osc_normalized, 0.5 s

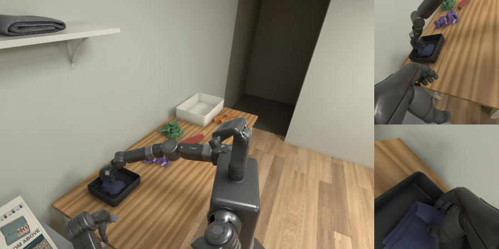R 732 -198 43, 0 0 -100, 100 -9 0, 28, tips 15 25 125, 21 68 125, 4 68 126, -13 69 122, -28 71 109. L 473 191 212, -16 -8 -98, -43 90 0, 75, tips 15 -2 124, 21 -92 125, 4 -92 125, -13 -92 122, -27 -90 109. Base. Camera 64 660 1052, 18 -84 -50, -97 -24 5

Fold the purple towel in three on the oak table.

[-0.010, -0.002, 0.140, -0.004, -0.022, 0.000, 0.33, -0.001, -0.007, 0.000, 0.000, 0.007, 0.000, 0.000, 0.007, 0.000, 0.000, 0.006, 0.000, 0.000, 0.006, 0.000, 0.000, 0.000, 0.000, 0.000, 0.000, 0.000, -0.56, 0.000, 0.000, 0.000, 0.000, 0.000, 0.000, 0.000, 0.000, 0.000, 0.000, 0.000, 0.000, 0.000, 0.000, 0.000, 0.000, 0.000, 0.000]
